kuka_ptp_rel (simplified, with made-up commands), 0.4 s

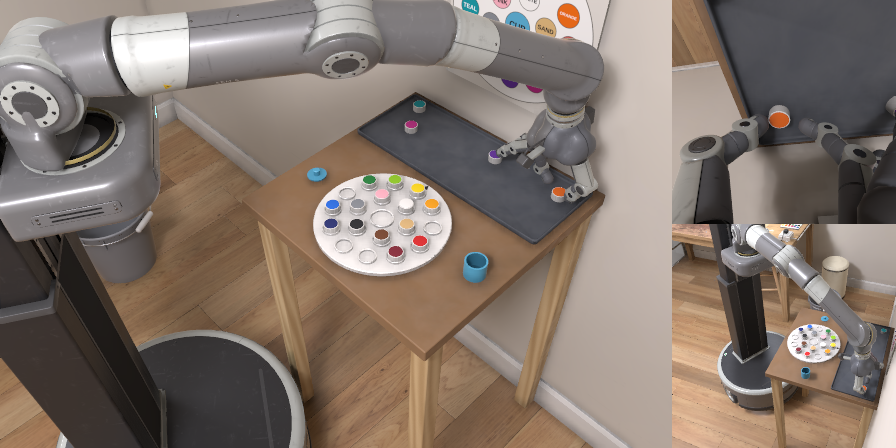R joints 10 81 27 41 -43 61 -118, 854 13 837, 17 8 -98, -34 94 2, 36, tips 0 -31 176, 30 124 157, 0 29 178, -30 122 159. Torso joints 853. Base. Camera 312 -786 1687, 10 69 -72, 98 -21 -7

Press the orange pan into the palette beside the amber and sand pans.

PTP_REL {A1 -0.04, A2 0.71, A3 -0.03, A4 -0.79, A5 0.04, A6 0.01, A7 -0.35}
GRIP(36.1)
